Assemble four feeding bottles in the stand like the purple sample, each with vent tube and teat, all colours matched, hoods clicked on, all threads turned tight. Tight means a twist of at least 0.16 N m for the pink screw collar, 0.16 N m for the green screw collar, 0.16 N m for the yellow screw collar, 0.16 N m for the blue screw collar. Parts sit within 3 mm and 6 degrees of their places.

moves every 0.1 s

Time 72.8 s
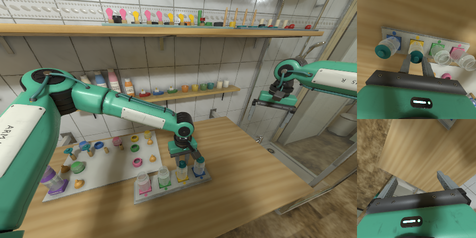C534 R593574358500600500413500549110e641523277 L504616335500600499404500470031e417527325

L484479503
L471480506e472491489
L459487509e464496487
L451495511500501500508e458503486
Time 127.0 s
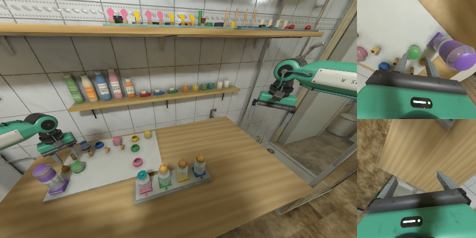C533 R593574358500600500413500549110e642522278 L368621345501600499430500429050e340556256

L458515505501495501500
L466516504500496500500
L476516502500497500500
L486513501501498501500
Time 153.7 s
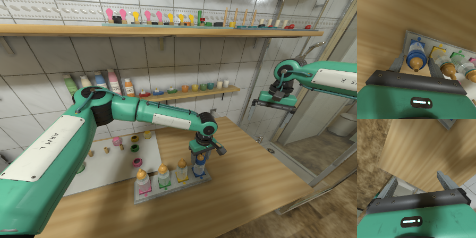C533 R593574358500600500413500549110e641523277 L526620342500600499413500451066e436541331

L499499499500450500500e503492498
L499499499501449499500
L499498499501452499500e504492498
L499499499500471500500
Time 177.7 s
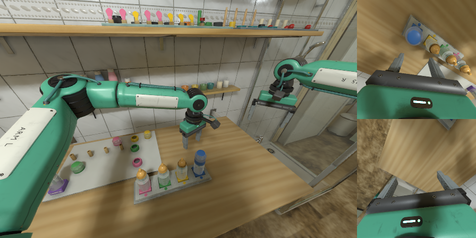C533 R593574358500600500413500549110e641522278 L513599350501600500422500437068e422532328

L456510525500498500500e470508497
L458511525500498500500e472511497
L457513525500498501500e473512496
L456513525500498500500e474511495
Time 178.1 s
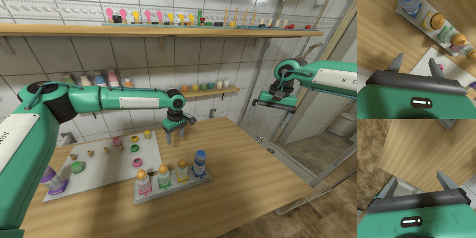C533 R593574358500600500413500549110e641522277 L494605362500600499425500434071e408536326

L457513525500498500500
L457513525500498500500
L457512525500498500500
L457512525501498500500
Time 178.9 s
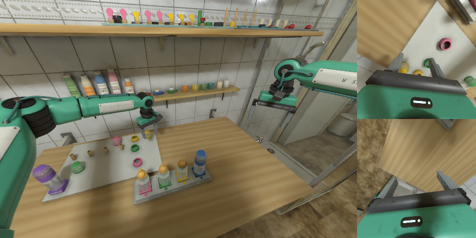C534 R593574358500600500413500549110e642522277 L457616385501600499429500430071e391546320

L457512525501498500500e493511498
L458513524500498500500
L459514524500498500500
L459515524501498500500
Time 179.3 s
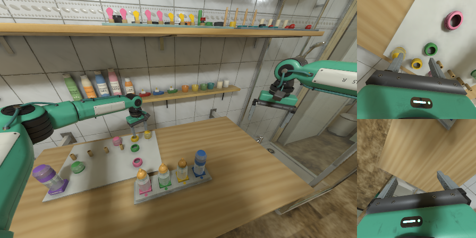C534 R593574358500600500413500549110e642522277 L440622396501600499431500428071e388551320

L463518521501498501500
L470520517
L480520512500499500500
L488518507e508511504
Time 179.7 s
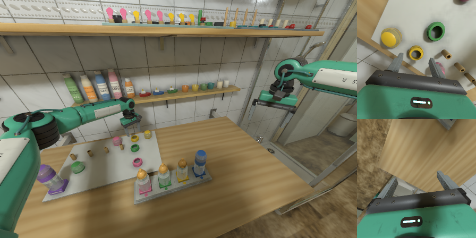C534 R593574358500600500413500549110e642522277 L425631406501600499432500426071e389558321

L494513502501499500500
L498507500
L499503499
L500500499
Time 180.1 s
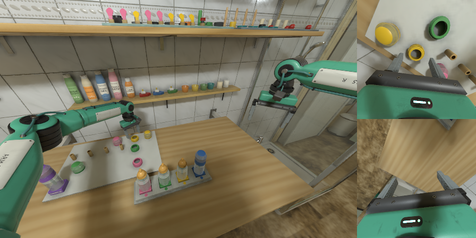C534 R593574358500600500413500549110e642522277 L423636407501600500433501426071e389560321

hold
hold
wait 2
L501499498
hold
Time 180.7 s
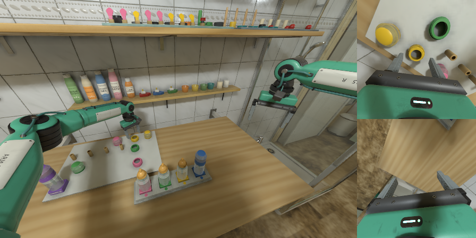C534 R593574358500600500413500549110e642522277 L423636406501600500433501426071e389560321

L500499499
hold
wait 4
L500507498
L500516498
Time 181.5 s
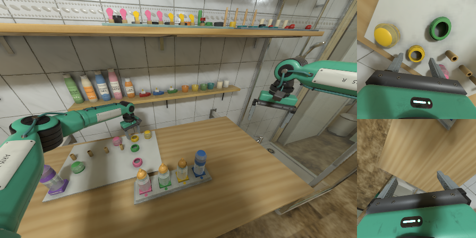C533 R593574358500600500413500549110e642522277 L423638406501600500433501426071e389560321

L500519499
L501516499
L500512498
L499507499
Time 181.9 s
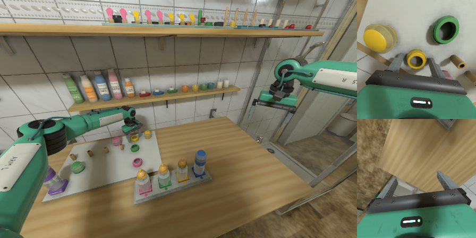C534 R593574358500600500413500549110e642522277 L424645406501600500433501426071e391565322

hold
L500500499
L500499498500500500470
hold
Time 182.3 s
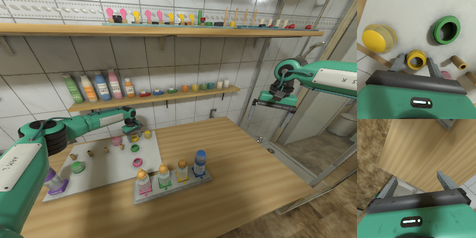C534 R593574358500600500413500549110e642522277 L424646406501600500433501426054e391565322

L499499499
hold
L500498499
L500490498
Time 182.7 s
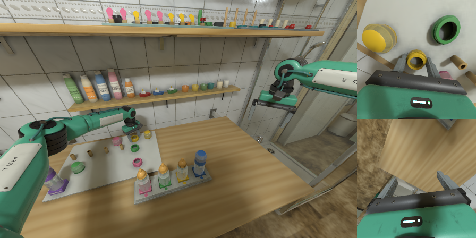C534 R593574358500600500413500549110e642522277 L424645406501600500433500426053e391565322

L502480497500499500500e501489501
L507472492500498500500e499483500
L515468486500497500500
L524471477500496500500
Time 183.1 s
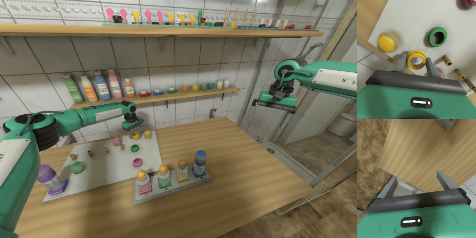C534 R593574358500600500413500549110e642522277 L429634402501600500436501423053e388558320

L532475471500496500500
L536478468500496500500e498485498
L537479466499495500500e500484498
L538480466499496499500e502485499
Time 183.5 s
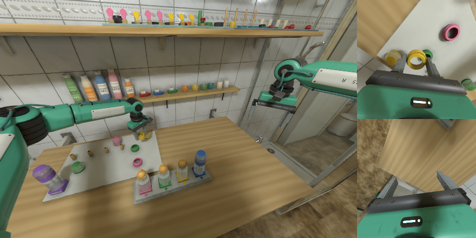C534 R593574358500600500413500549110e642522277 L444624388500600500441500419053e385550318

L538480466500496499500
L537480466500495500500
L537480466499496500500
L537480467499496500500e512486504
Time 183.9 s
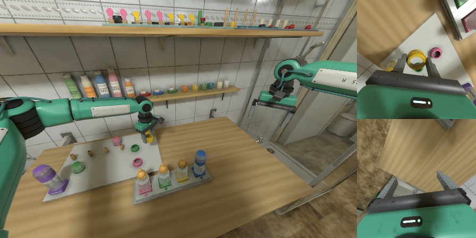C533 R593574358500600500413500549110e642522277 L461615373500600500446500416053e387544318

L538480467500496500500e515484505
L538480466500496499500e516486505
L537480466499496499500e518487506
L537480466499496500500e520486506
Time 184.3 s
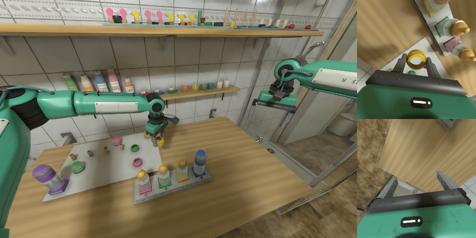C533 R593574358500600500413500549110e642522277 L478607358500600499452500412053e393537320

L537480466500495500500
L536480467500495500500
L536480467500496500500
L537486466500496499500e529487506
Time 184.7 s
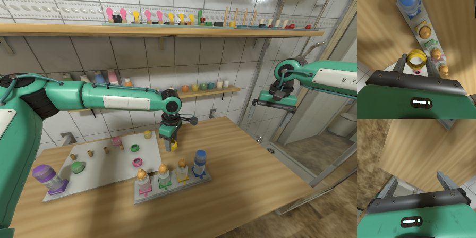C533 R593574358500600500413500549110e641522277 L494599344500600500458500409053e403530322

L535496468500496499500e528490506
L525514477500496500500
L513531486499497500500
L504533494500498499500
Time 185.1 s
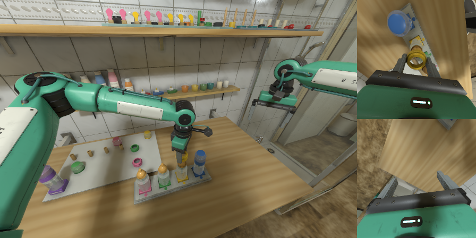C533 R593574358500600500413500549110e641522278 L504607335499600499463499407053e413530325

L500525498
L499515499
L499509498500500500500
L499504498
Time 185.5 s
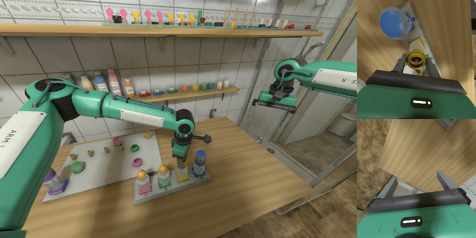C533 R593574358500600500413500549110e641522277 L504614335500600499464499407053e415534327

hold
hold
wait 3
L498499500
hold
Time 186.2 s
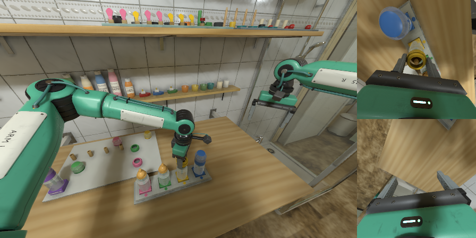C533 R593574358500600500413500549110e641522277 L504614335500600499464499407053e414534327

hold
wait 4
L500501498
L501504498
L501506499
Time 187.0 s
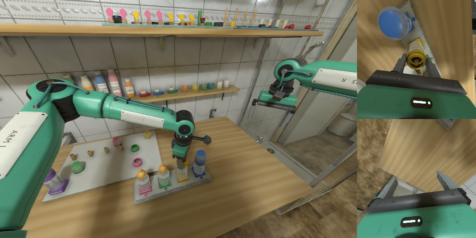C533 R593574358500600500413500549110e641522277 L504614335500600499464499407053e415535327

L500505499
L498503499e501500500
hold
hold
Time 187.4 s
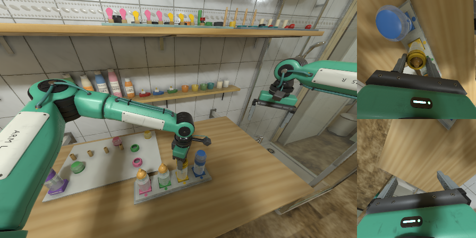C533 R593574358500600500413500549110e641522277 L504616335500600499464499407053e415535327

L499500499
L499501499
L499502499
L499503499
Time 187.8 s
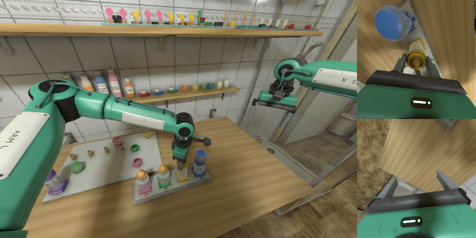C533 R593574358500600500413500549110e641522277 L504617335500600499464499407053e415535327

L499503499
hold
hold
hold
L499501499
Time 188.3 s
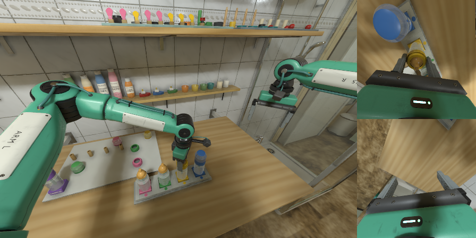C533 R593574358500600500413500549110e641522277 L504618335500600499464499407053e415536328

L499502499500503500500
L499501499500522500500
L499501499500541500500
L499501499500549500500e498508502
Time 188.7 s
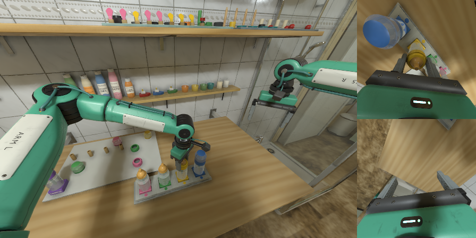C533 R593574358500600500413500549110e641522277 L504619335500600499436499423053e415538328

L499501499500551500500
L499501498500552500500
L499501498500552500500e497508501
L499501499499551500500
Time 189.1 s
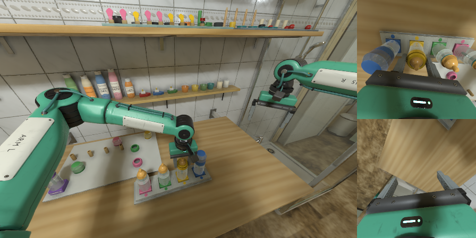C533 R593574358500600500413500549110e641522277 L504619335500600500400500491053e414541329

L499501499499551500500
L498501498500551500500e497507501
L498501498500552500500
L499501499499552500500
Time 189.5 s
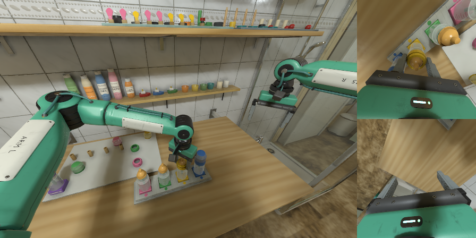C533 R593574358500600500413500549110e641522277 L504619335500600500423500564053e413544329

L499501499499552500500e499507501
L498501499499551500500
L498501498500551500500
L499501498500551500500e500506501
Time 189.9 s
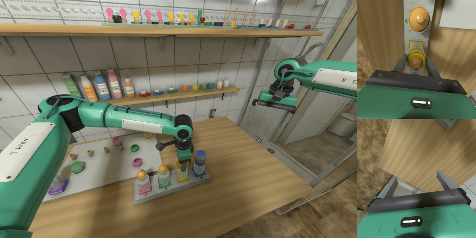C533 R593574358500600500413500549110e641522277 L504619335501600500481501598053e412547329

L499501499499551501500
L498501499499552501500
L498501499500551501500e500506501
L498501499500551501500
